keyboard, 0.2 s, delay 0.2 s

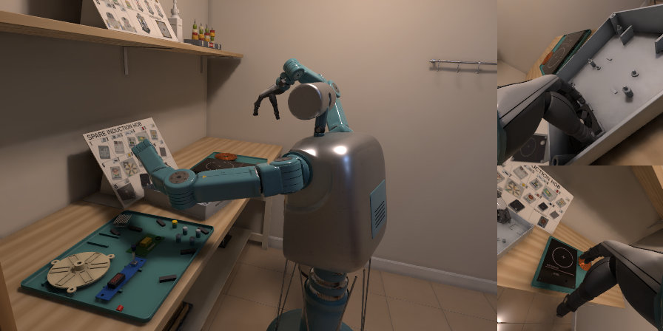R 89 200 1294, 0 100 0, -80 0 60, 96, tips 15 -12 123, 21 106 124, 4 106 125. L -287 500 1084, -1 100 1, -48 1 -88, 64, tips 12 9 124, 21 -71 126, 4 -71 125. Base. Camera 529, 2 32 95, 100 -6 0

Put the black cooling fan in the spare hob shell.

L> a5 r39 s14 q2
